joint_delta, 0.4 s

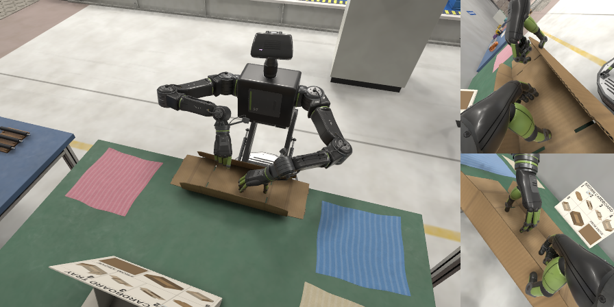R joints 101 42 -90 124 64 -73 66, 447 -74 48, 7 2 -100, 93 36 8, 25, tips 18 18 107, 17 74 108, 6 44 74, -10 40 66, -22 39 59. L joints 81 31 -68 80 105 -77 -44, 517 69 17, 1 -1 -100, 0 100 -1, 76, tips 15 -1 124, 21 -92 125, 4 -92 125, -12 -93 122, -27 -93 108. Torso joints 236. Base. Camera 1233 220 1014, -64 -23 -73, -32 95 -2

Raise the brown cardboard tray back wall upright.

R487486495455492508484498t498502499i500500500m500500500r500500499l500500500 L488497492495496503493497t500495500i500500500m500494501r500500500l500499499
